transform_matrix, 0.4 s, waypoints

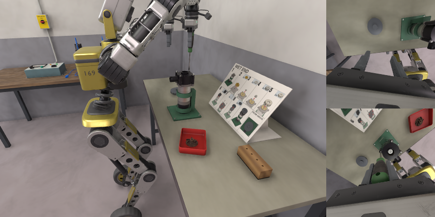R 430 81 399, 0 0 -100, -49 -87 0, 32. L 359 301 368, 0 0 -100, -31 -95 0, 58. Base. Camera 118 -868 565, 14 86 -49, 98 -17 -2
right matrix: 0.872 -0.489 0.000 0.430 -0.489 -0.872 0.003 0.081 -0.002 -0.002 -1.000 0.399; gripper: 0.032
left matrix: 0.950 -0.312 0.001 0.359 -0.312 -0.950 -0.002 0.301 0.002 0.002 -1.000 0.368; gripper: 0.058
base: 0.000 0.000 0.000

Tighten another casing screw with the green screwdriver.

right matrix: 0.327 -0.945 -0.006 0.429 -0.945 -0.327 -0.003 0.082 0.001 0.007 -1.000 0.399; gripper: 0.023
left matrix: 0.950 -0.311 0.001 0.360 -0.311 -0.950 -0.003 0.301 0.002 0.002 -1.000 0.367
